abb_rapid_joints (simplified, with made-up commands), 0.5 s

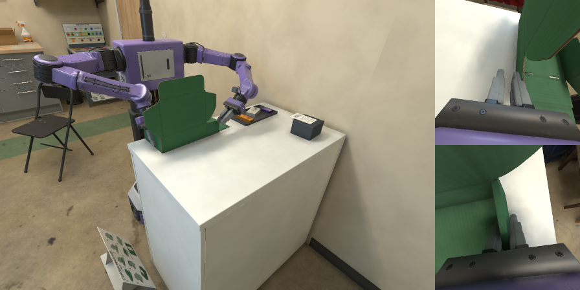R joints 102 60 62 126 37 74 53, 491 -204 929, 45 1 -89, 4 -100 0, 13. L joints 81 50 86 87 123 60 -91, 564 104 981, 4 -82 -57, -100 -5 -1, 16. Torso joints 782. Base. Camera 1309 -523 1442, -66 54 -52, 61 79 4
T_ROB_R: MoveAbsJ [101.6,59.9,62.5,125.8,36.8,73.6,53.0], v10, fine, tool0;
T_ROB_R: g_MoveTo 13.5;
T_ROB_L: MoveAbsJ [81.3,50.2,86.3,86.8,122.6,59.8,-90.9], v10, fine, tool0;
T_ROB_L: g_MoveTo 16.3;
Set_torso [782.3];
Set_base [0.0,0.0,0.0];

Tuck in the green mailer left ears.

T_ROB_R: MoveAbsJ [101.5,59.9,62.3,125.8,36.0,73.6,53.5], v10, fine, tool0;
T_ROB_R: g_MoveTo 6.8;
T_ROB_L: MoveAbsJ [83.3,58.5,77.9,108.1,113.7,38.0,-70.6], v200, fine, tool0;
